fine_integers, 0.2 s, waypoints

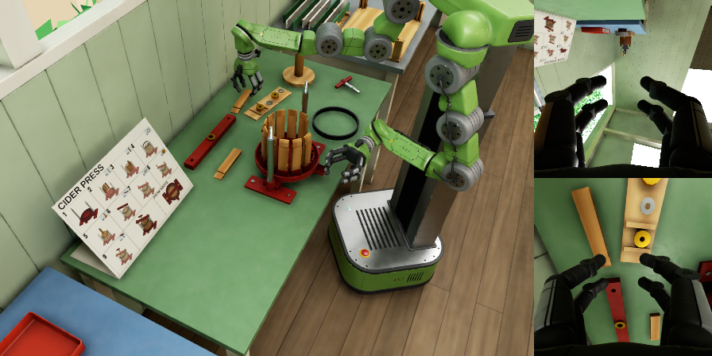R 587 -331 115, -3 -1 -100, -75 66 1, 43, tips 18 -29 147, 18 29 147, -18 29 147, -18 -30 146. L 376 222 169, 77 63 -1, -63 77 0, 43, tips 18 30 146, 18 -29 146, -18 -29 147, -18 29 146. Base. Camera 759 1182 1228, -11 -67 -73, -99 16 0
58664,-33142,11462,12787,-28383,4,4293,1842,-2946,14675,1842,2947,14677,-1842,2922,14677,-1842,-2952,14643,37581,22204,16933,-5410,15077,5363,4274,1842,2953,14648,1842,-2921,14622,-1842,-2927,14658,-1842,2939,14647,0,0,0

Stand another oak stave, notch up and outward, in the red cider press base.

59550,-38104,7662,14479,-27776,62,4258,1842,-2908,14671,1842,2954,14671,-1842,2930,14671,-1842,-2969,14642,37578,22220,16932,-5426,15073,5359,4282,1842,2960,14646,1842,-2864,14614,-1842,-2938,14652,-1842,2879,14639,-8,0,-2
